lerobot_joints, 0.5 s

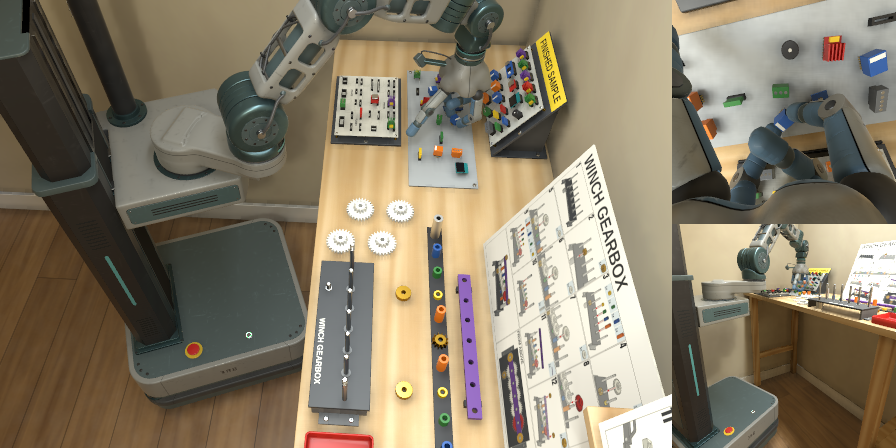R joints 36 -39 33 83 0 64 -10, 641 -76 832, 0 0 -100, 97 23 0, 80, tips 0 -123 138, 18 0 157, 0 -23 105, -17 0 157. Torso joints 476. Base. Camera 114 -912 1725, 17 57 -81, 96 -29 -1
{"j1.pos": 36.2, "j2.pos": -39.0, "j3.pos": 33.4, "j4.pos": 82.8, "j5.pos": -0.3, "j6.pos": 63.8, "j7.pos": -10.5, "grip.pos": 50, "thumb_x.pos": 0.0, "thumb_y.pos": -122.6, "thumb_z.pos": 138.5, "index_x.pos": 17.5, "index_y.pos": 0.0, "index_z.pos": 156.5, "middle_x.pos": 0.0, "middle_y.pos": -23.5, "middle_z.pos": 105.0, "ring_x.pos": -17.4, "ring_y.pos": 0.0, "ring_z.pos": 157.0, "t1.pos": 476.4, "forward.pos": 0.0, "left.pos": 0.0, "turn_left.pos": 0.0}

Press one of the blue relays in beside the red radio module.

{"j1.pos": 36.3, "j2.pos": -39.0, "j3.pos": 33.4, "j4.pos": 82.8, "j5.pos": -0.3, "j6.pos": 63.8, "j7.pos": -10.5, "grip.pos": 50, "thumb_x.pos": 0.0, "thumb_y.pos": -125.9, "thumb_z.pos": 135.3, "index_x.pos": 2.1, "index_y.pos": 0.0, "index_z.pos": 148.1, "middle_x.pos": 0.0, "middle_y.pos": -23.6, "middle_z.pos": 105.0, "ring_x.pos": -2.0, "ring_y.pos": 0.0, "ring_z.pos": 148.6, "t1.pos": 476.4, "forward.pos": 0.0, "left.pos": 0.0, "turn_left.pos": 0.0}
